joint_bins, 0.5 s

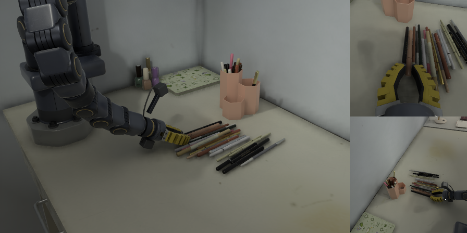R joints -8 25 20 34 91 13 -43, 226 218 16, 0 85 -52, 100 0 0, 13. Camera 913 -201 501, -76 45 -47, 53 85 -4

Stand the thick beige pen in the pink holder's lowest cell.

126 129 127 127 127 130 131 19
